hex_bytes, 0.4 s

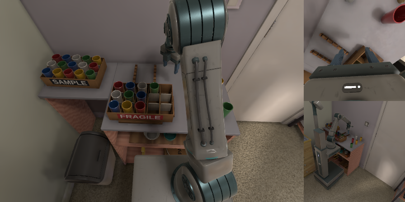R 99 540 604, 5 100 6, 68 1 -73, 67. Base. Head 0 54. Camera 685, 0 81 58, 100 0 0

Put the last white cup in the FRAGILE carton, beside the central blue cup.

CAB7E38627F08EE7FF63F800800800800800
